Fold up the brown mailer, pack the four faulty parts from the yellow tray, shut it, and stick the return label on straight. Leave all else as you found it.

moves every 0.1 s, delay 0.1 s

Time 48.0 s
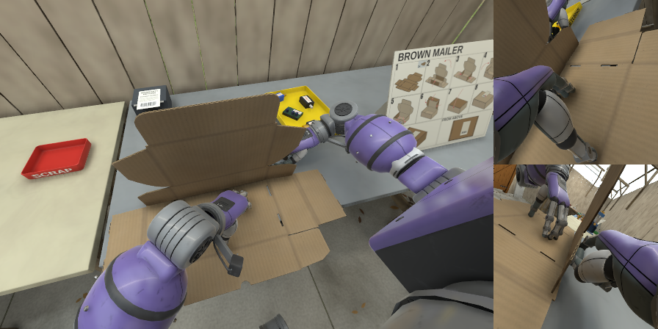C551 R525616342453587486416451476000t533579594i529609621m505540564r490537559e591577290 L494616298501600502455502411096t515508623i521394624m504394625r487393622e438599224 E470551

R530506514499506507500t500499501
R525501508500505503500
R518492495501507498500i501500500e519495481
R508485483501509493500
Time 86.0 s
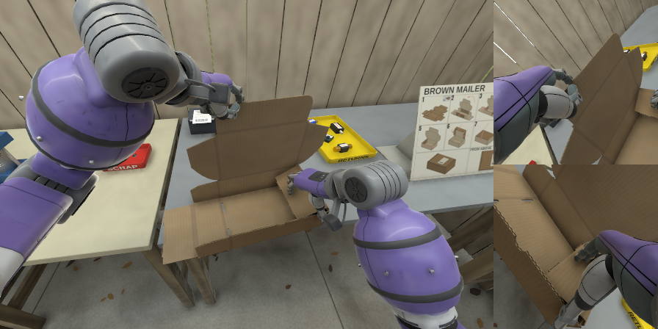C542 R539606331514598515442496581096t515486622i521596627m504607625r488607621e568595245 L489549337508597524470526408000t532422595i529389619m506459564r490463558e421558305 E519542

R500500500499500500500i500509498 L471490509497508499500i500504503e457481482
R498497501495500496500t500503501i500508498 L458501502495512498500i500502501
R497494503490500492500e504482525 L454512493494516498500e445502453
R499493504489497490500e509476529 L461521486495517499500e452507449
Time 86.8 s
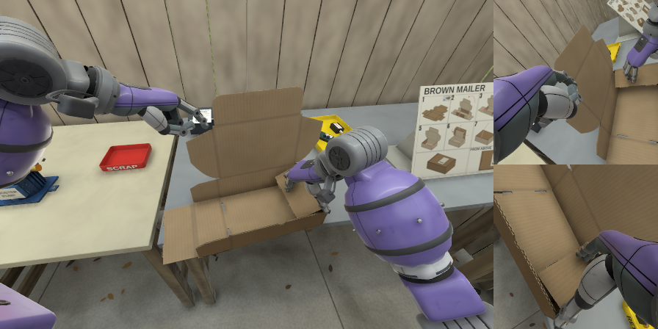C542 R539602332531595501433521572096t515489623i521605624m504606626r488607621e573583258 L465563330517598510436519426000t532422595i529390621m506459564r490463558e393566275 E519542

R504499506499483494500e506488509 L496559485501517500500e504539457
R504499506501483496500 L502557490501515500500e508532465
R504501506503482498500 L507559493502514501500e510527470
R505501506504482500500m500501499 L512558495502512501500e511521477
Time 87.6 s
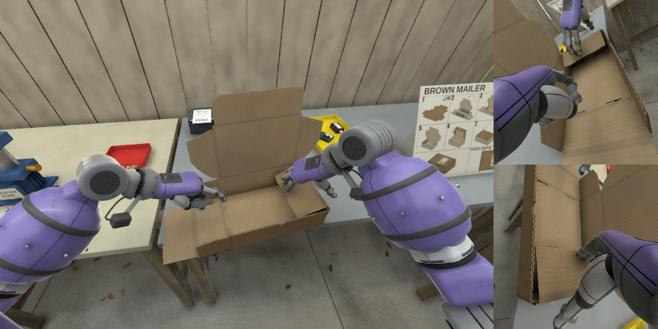C542 R543602338528592526408518534096t515488623i522606624m504606625r488607621e580579258 L473610324517598508414519452000t532422595i529390621m506459564r490463558e402588254 E519542

R504507506506485509500 L512523499
R504506506506485509500 L503506499
R504505506506485509500i499500500
R504506506506485510500
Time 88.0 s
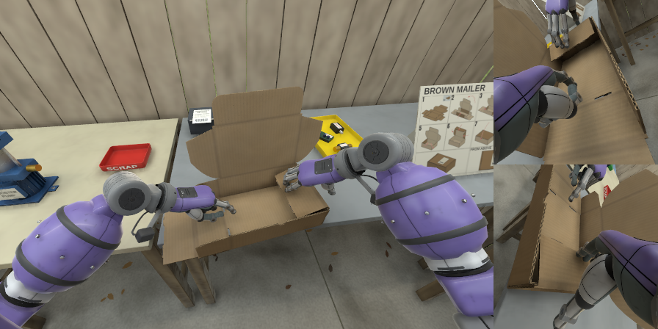C542 R544604341508592538401503514096t515488623i521606624m504606625r488607621e582580255 L476615324515598509414518453000t532422595i529390621m506459564r490463558e404590254 E519542

R503507507505486511500
R502507507504486511500
R501507507504486511500
R502507508504486512500
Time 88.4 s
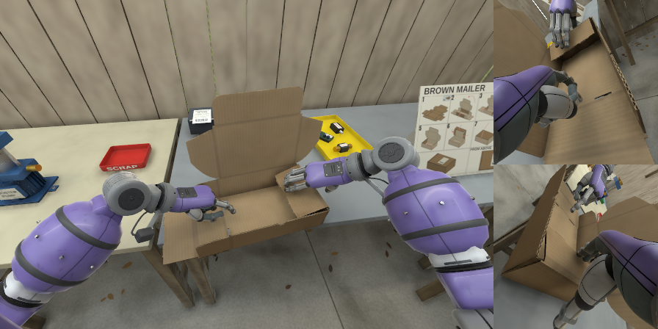C542 R544607344484589543401486493096t515488623i520606624m504606625r488607621e580580257 L476615324515598509414518453000t532422595i529390621m506459564r490463558e404590253 E519542

R502507508504486512500i501500500
R501506507504489509500
R500503503502494504500i501499500
hold
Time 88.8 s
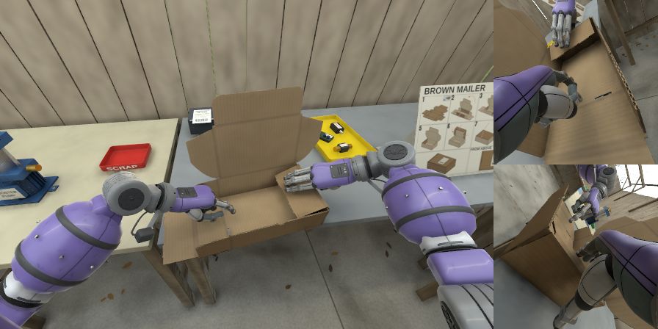C542 R543609346466584543406474477096t515488623i521606624m504606625r488607621e577576262 L476615324515598509414518453000t532422595i529390621m506459564r490463558e404590253 E519542

R500500500
hold
hold
Ri501503499
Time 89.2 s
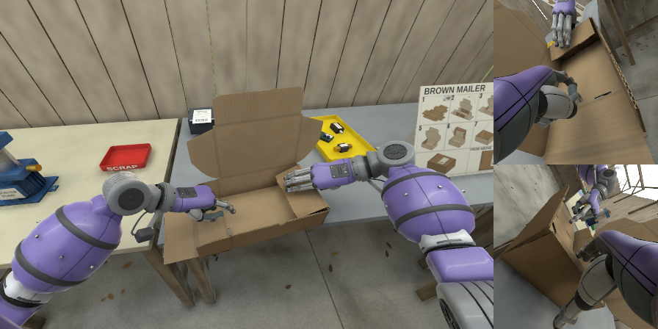C542 R543609346466584543406474477096t515488623i521604625m504606625r488607621e577576262 L476615324515598509414518453000t532422595i529390621m506459564r490463558e404590254 E519542

hold
Ri501503499
hold
Ri501502499 L500502500
L500512501500498500500
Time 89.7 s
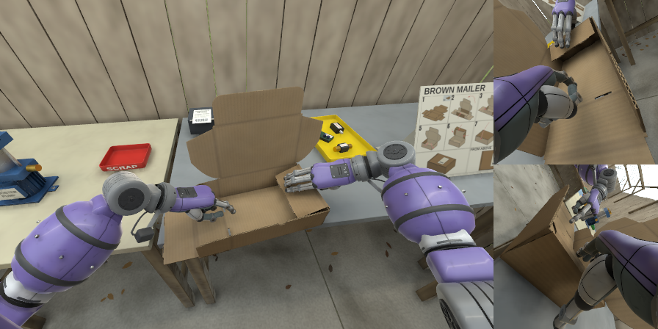C542 R543609346467584543406474477096t515488623i521606624m504606625r488607621e577576262 L476616324515598509414518453000t532422595i529390621m506459564r490463558e404590253 E519542

L499523501499497500500
L499524501499497500500
R500501501 L500516500
R501503504502499496500i500503499 L500507500
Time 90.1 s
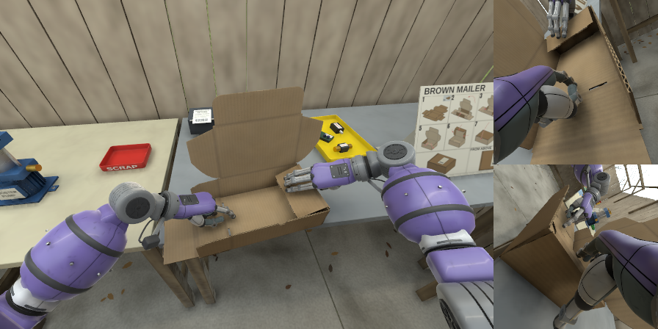C542 R543609346467584543406474477096t515488623i521605625m504606625r488607621e577576262 L476624324515598509415517450000t532422595i529390621m506459564r490463558e405592251 E519542

R502505506504498492500 Li500501501
R502509506506498490500i500503499 L500502500
R501511504507499491500
R501509501505500494500i500499500
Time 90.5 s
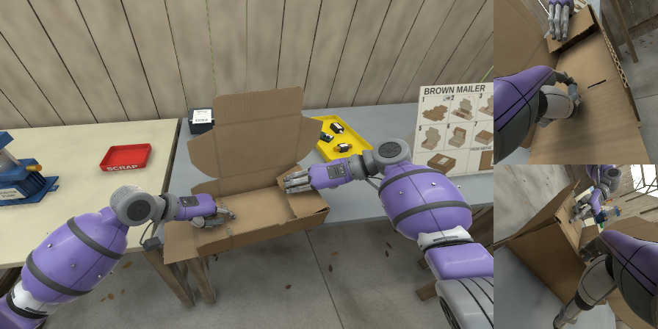C542 R544612348475584549404487473096t515488623i521610623m504606625r488607621e577576262 L476624325516598509415518450000t532422595i529389621m506459564r490463558e405592250 E519542

Ri501497501
Ri501496501 Li500502501
R501501501
Ri501496502
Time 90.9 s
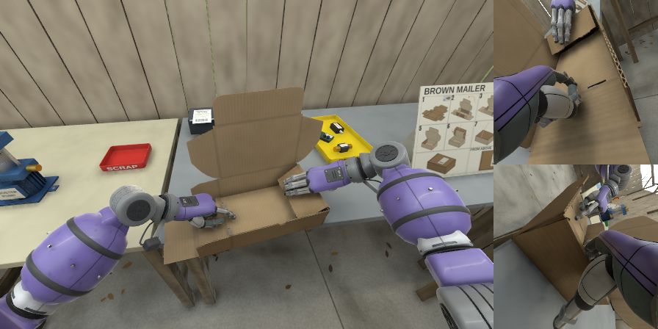C542 R545613348477583550404489473096t515488623i521608623m504606625r488607621e577577262 L476624325516598509416518450000t532422595i529389621m506459564r490463558e406592250 E519542

Ri501496502
Rt502509501i501495502 Li499502501
Rt503516502
Rt504530503
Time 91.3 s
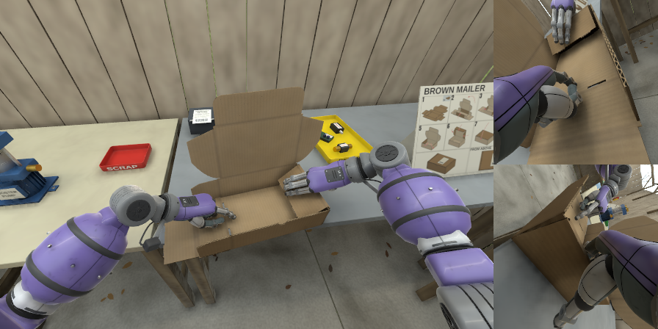C542 R545613348477583550404489473095t517496624i521607624m504606625r488607621e577577262 L476624325516598509416518450000t532422595i529389621m506459564r490463558e406592250 E519542

Rt504532501 Li500504501
Rt503529499
Li500503501
Li500504501
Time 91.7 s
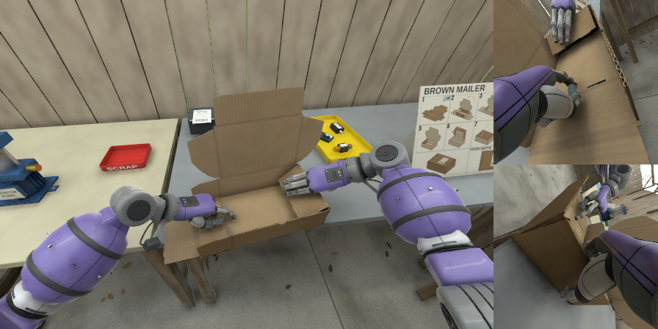C542 R545613348477583550404489473061t521530625i521607624m504606625r488607621e577577262 L476624325516598509416518450000t532422595i529389621m506459564r490463558e406592250 E519542

Rt500503500
hold
Rt500502500
Rt500505498 Li499505502
Rt499505498
Rt498503498
